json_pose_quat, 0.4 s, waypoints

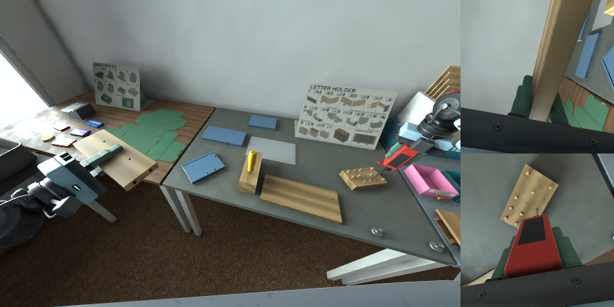R 525 -617 953, 8 -6 -99, -68 -74 -1, 42. L 476 264 1071, 82 -57 0, 0 -1 -100, 16. Base. Head -3 45. Camera 181 -3 1345, 71 -4 -70, -5 -100 0
{"right": {"position": [0.525, -0.617, 0.953], "rotation": [0.012, 0.930, -0.363, 0.050], "gripper": 0.042}, "left": {"position": [0.476, 0.264, 1.071], "rotation": [0.326, -0.332, 0.623, -0.630], "gripper": 0.016}, "base": [0.000, 0.000, 0.000], "head": [-0.052, 0.778]}

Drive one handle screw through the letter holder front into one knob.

{"right": {"position": [0.525, -0.617, 0.956], "rotation": [0.009, 0.931, -0.363, 0.044], "gripper": 0.032}, "left": {"position": [0.476, 0.264, 1.072], "gripper": 0.000}}
